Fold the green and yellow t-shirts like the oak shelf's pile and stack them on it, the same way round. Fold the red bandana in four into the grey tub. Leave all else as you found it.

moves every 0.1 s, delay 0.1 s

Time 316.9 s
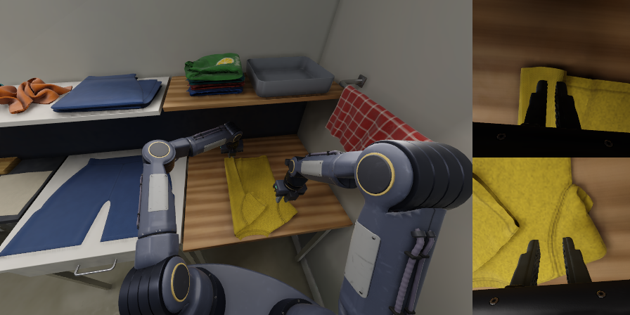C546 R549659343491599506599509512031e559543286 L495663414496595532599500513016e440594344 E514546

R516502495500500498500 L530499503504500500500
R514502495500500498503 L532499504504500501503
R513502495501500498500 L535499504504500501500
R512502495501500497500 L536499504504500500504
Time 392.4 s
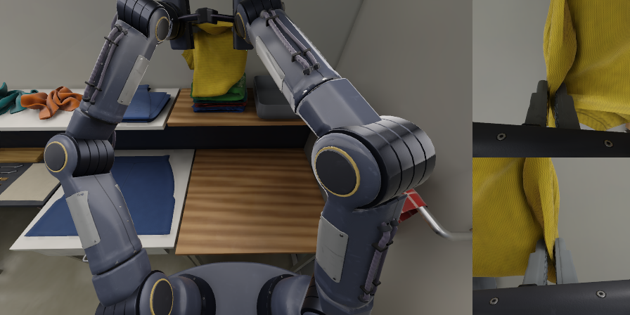C547 R500523409480521596500402521008e539535283 L472523409525520595500598479008e417564313 E500547

hold
hold
hold
hold
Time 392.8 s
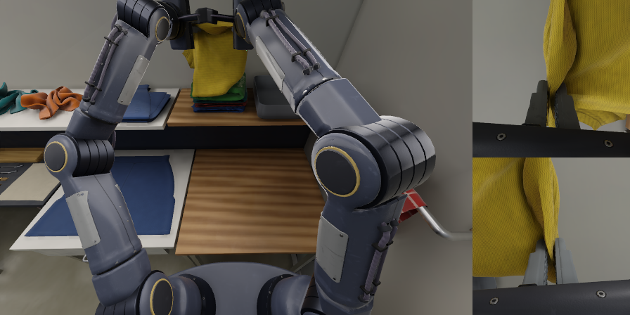C547 R500523409480521596500402521008e539535283 L472523409525520595500598479008e417564313 E500547

hold
hold
hold
hold
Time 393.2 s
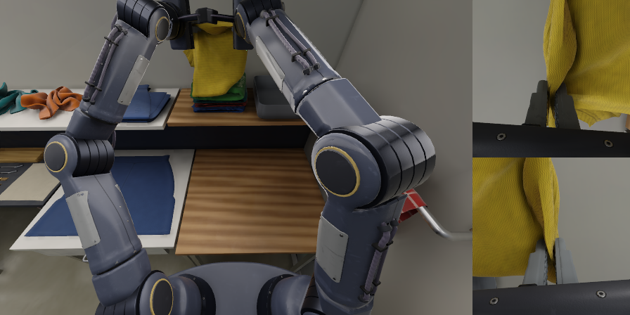C547 R500523409480521596500402521008e539535283 L472523409525520595500598479008e417564313 E500547

hold
hold
hold
hold
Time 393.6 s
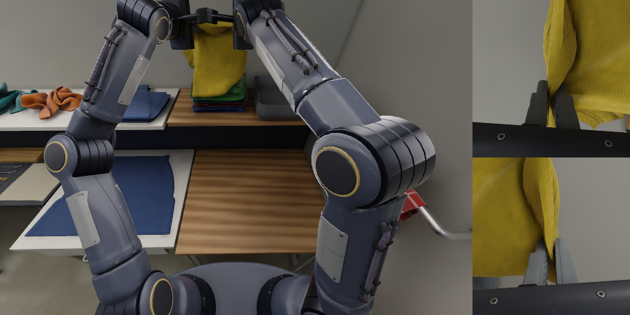C547 R500523409480521596500402521008e539535283 L472523409525520595500598479008e417564313 E500547

hold
hold
hold
hold
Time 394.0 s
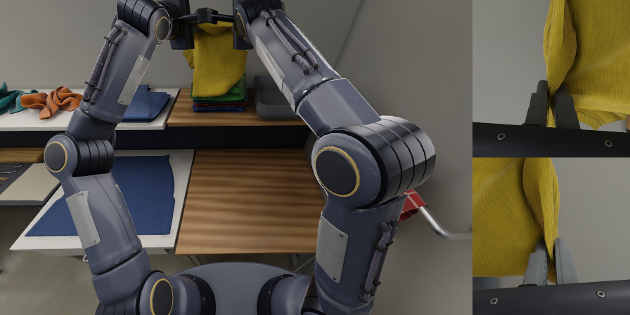C547 R500523409480521596500402521008e539535283 L472523409525520595500598479008e417564313 E500547

hold
hold
hold
hold
